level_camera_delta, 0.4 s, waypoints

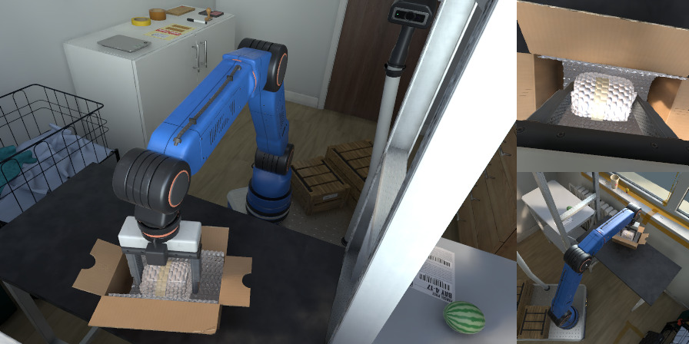R -131 601 380, -1 100 1, 100 1 -3, 97. Camera 659, 5 62 78, 100 -8 0

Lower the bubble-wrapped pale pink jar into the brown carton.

R500523500500500500490
